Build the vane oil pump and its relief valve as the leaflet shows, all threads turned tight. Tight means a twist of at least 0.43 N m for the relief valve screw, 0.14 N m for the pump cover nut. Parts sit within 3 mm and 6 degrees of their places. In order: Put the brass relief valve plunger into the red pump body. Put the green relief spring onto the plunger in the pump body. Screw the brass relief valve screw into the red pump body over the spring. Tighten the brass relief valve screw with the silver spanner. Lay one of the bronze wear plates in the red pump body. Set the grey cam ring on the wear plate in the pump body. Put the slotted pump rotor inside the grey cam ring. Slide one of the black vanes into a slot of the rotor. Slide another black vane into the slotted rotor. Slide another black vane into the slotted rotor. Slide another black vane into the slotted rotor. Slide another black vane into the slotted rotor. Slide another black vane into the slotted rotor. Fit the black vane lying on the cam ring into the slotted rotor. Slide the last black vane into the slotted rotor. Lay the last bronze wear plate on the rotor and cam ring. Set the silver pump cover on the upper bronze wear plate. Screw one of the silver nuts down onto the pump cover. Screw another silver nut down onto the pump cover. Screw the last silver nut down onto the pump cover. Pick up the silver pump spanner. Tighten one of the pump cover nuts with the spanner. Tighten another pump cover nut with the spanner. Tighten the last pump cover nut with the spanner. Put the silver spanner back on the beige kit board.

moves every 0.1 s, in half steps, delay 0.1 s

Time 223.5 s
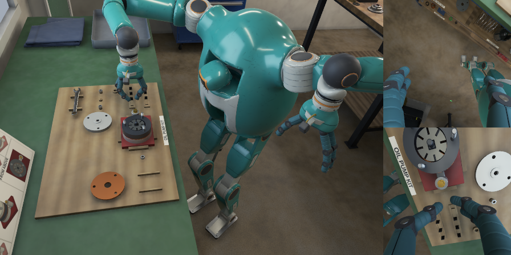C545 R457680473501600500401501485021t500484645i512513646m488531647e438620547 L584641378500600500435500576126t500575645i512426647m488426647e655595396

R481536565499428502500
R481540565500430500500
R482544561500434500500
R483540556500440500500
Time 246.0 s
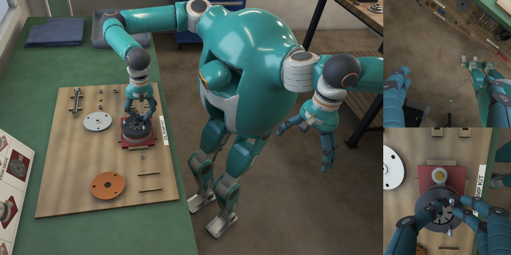C545 R467684448498600501597502525022t500484646i512531647m488515646e438632515 L584641378500600500435500576126t500575645i512426647m488426647e655595396

hold
hold
R500476500
R500454500
R500444500
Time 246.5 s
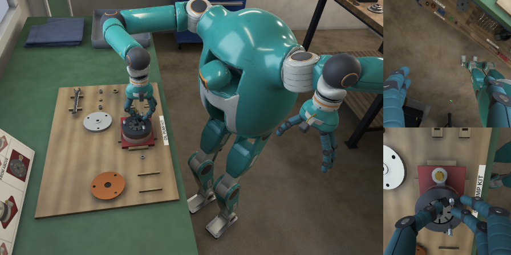C545 R467681448498600500597502525020t500484646i512531647m488513646e437629515 L584641378500600500435500576126t500575645i512426647m488426647e655595396

R500448500
R500468500
hold
hold
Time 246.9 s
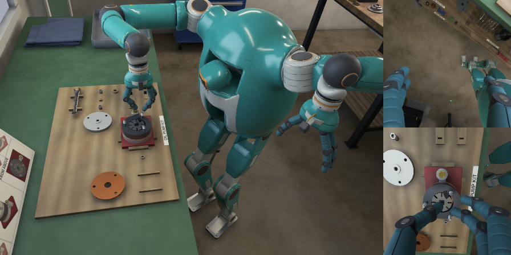C545 R467672448498600500597502525020t500484646i512531647m488513646e437626514 L584641378500600500435500576126t500575645i512426647m488426647e655595396

B500500499
B501503492
B503508478
B505513461
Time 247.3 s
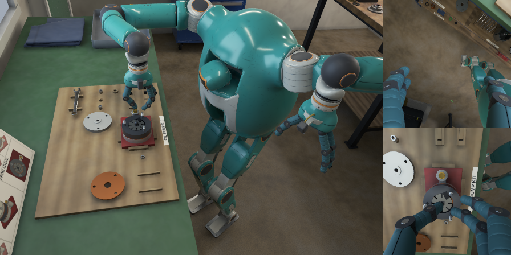C545 R467672450498600500597502523020t500484646i512531647m488513646e439626516 L581641377500600500437500578126t500575645i512426647m488426647e653595392

B507518447
B508522437
B509524431
B510524429
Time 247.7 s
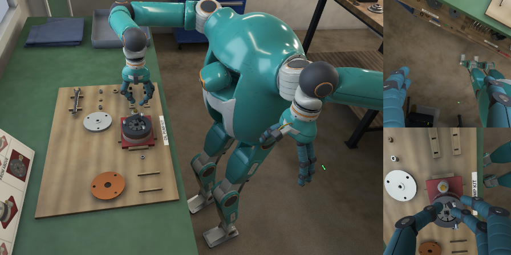C545 R464672458498600501600502505020t500484646i512531647m488513646e448626529 L563641366500600500452500588126t500575645i512426647m488426647e637595368

B510523432
B509521439
B507518448
B505513462
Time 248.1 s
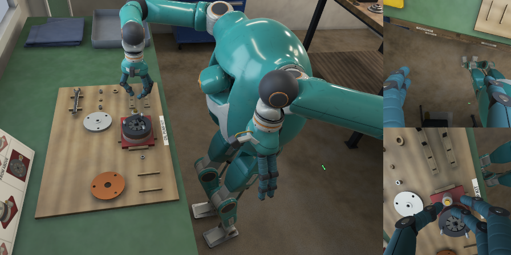C545 R462672467498600501599502486020t500484646i512531647m488513646e460626540 L543641358500600500469500595126t500575645i512426647m488426647e615595347

B503507478
hold
hold
hold
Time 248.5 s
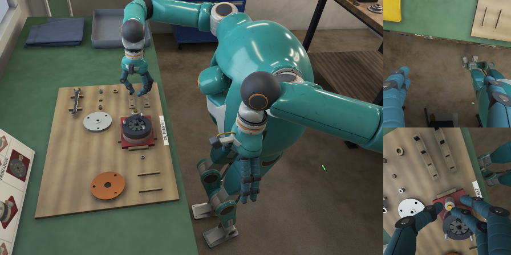C545 R462672470498600501598502483020t500484646i512531647m488513646e462626542 L538641358500600500473500596126t500575645i512426647m488426647e610595343

hold
hold
hold
hold
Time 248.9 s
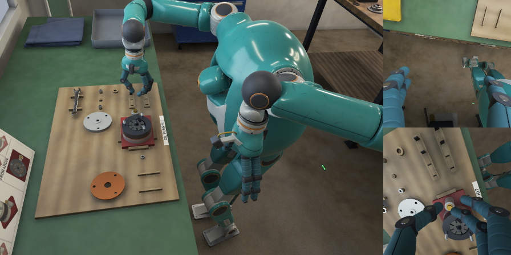C545 R462672470498600501598502483020t500484646i512531647m488513646e462626542 L538641358500600500473500596126t500575645i512426647m488426647e610595344

E501500
E514500
E539500
E564500
E574500
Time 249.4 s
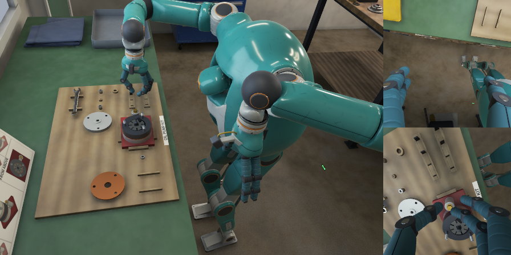C545 R462672470498600501598502483020t500484646i512531647m488513646e462626542 L538641357500600500473500596126t500575645i512426647m488426647e610595344

E559500
hold
hold
hold
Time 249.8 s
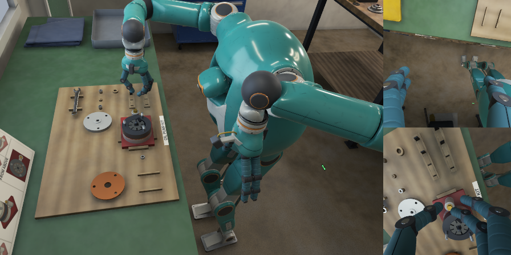C545 R462672470498600501598502483020t500484646i512531647m488513646e462626542 L538641357500600500473500596126t500575645i512426647m488426647e610595344

hold
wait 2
R499504506500502500500
R491520531500510500500
R481536560498520500500
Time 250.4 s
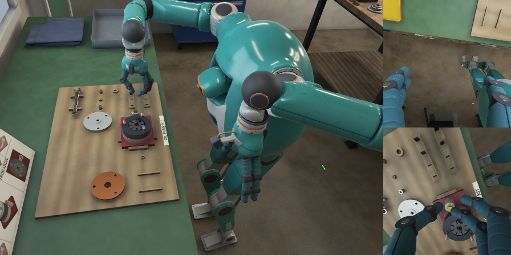C545 R461674472498600502598502480020t500484646i512531647m488513646e463626545 L538641357500600500473500596126t500575645i512426647m488426647e610595344

R476546577498524500500
R476548579498526498500
R476546575498526498500
R476546575498526500500
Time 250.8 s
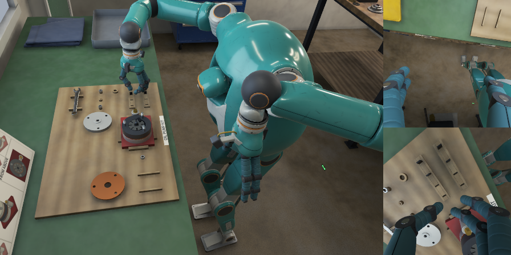C545 R456684489500600500592501462020t500484646i512531647m488513646e470630561 L538641358500600500473500596126t500575645i512426647m488426647e611595344

R478546574500524500500
R481544568500522500500
R488526541
R494510513500504500500
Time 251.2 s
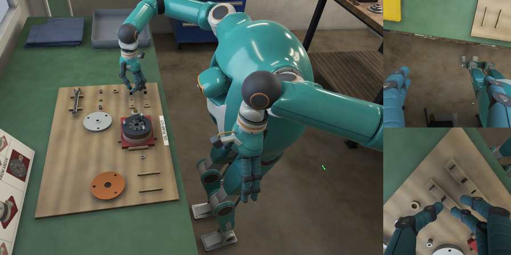C545 R452692502500600500586500449020t500484646i512531647m488513646e477631572 L538641358500600500473500596126t500575645i512426647m488426647e610595344

hold
R500500498
R502502500
R502514500500498500500
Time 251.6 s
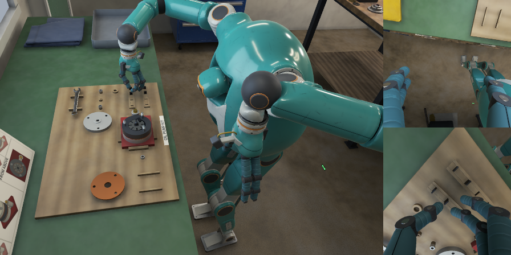C545 R452693502500600500586500449020t500484646i512531647m488513646e476631572 L538641357500600500473500596126t500575645i512426647m488426647e610595344

R502526502
R502530500500498500500
R500526500
R500516500
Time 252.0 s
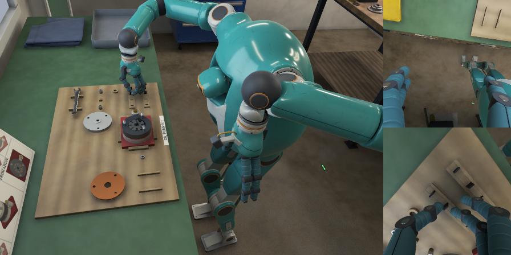C545 R452698502500600500587500450020t500484646i512531647m488513646e477634572 L538641358500600500473500596126t500575645i512426647m488426647e610595344

hold
hold
Rt500506500m500489497
Rt500513499
hold
